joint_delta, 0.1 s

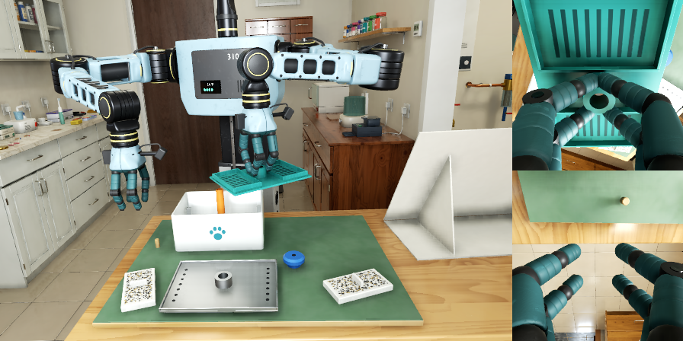R joints 89 34 -101 96 -93 78 -130, 481 -120 114, 0 -1 -100, 98 22 0, 32, tips 18 -24 131, 19 25 131, -19 23 131, -19 -24 131. L joints 81 51 -80 116 -94 95 105, 423 173 188, 0 0 -100, 75 66 0, 0, tips 19 7 129, 19 -6 129, -19 -10 130, -19 13 130. Torso joints 777. Base. Camera 1170 359 416, -93 -24 -29, -24 97 -4

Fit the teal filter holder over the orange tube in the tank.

R500500500500500500501501i500500500m500500500r500500500 L511424500472505510426500t499492496i500513493m500516492r500483492 B500500500
